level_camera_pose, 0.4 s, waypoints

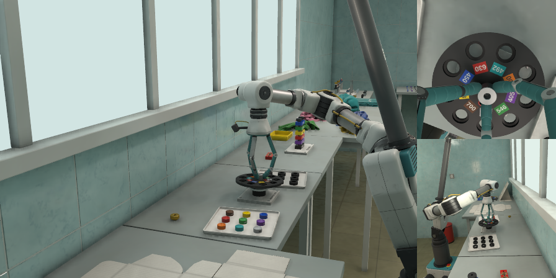R 167 459 1510, 0 100 -5, 50 5 86, 19, tips 0 -14 199, 13 8 199, -15 9 199. Base. Camera 1361, 0 21 98, 100 2 0
R542615628500600495550505586019t500500500i500500500m500500500 B500500500

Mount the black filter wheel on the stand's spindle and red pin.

R542619628500600495550504586004t500516495i476490490m524488490
